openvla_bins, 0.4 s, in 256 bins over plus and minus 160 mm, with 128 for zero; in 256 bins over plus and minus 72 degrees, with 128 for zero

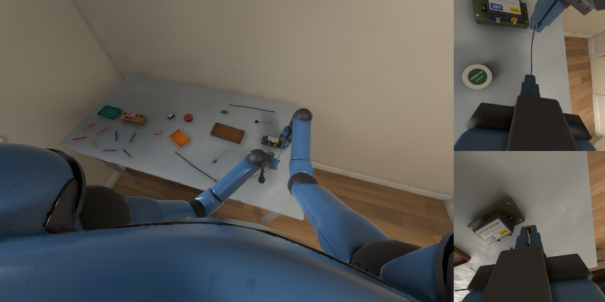R 324 -26 869, -5 56 82, 81 50 -29, 8. L 240 63 798, 53 15 84, 78 31 -55, 0. Base. Camera 1590, 0 -51 -86

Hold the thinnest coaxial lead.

102 138 127 128 117 108 0 120 150 126 116 132 102 1 128 128 128
